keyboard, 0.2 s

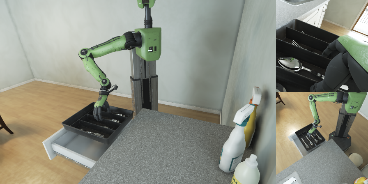R -245 549 815, 19 95 -24, -49 -12 -86, 66, tips 15 6 125, 20 87 125, 4 87 125, -13 88 122. Camera 1471, -3 43 90, 100 6 0

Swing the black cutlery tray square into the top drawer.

> f20 x14
